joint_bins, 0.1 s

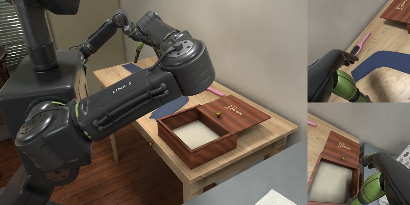R joints 112 5 -86 101 -104 96 -85, 418 82 274, 0 0 -100, 100 0 0, 96, tips 15 -12 123, 21 106 124, 4 106 125, -13 107 122, -28 104 102. L joints -17 70 51 119 78 -92 14, 359 460 219, 0 0 -100, -100 0 0, 96, tips 15 12 123, 21 -106 124, 4 -106 125, -13 -107 122, -28 -104 102. Torso joints 353. Base. Camera 191 -664 647, 14 85 -51, 98 -19 -6

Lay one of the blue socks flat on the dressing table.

128 129 128 128 128 128 128 255 128 128 128 128 128 128 128 128 128 128 128 128 128 128 128 128 128 128 128 128 128 129 255 128 128 128 128 128 128 128 128 128 128 128 128 128 128 128 128 125 149 128
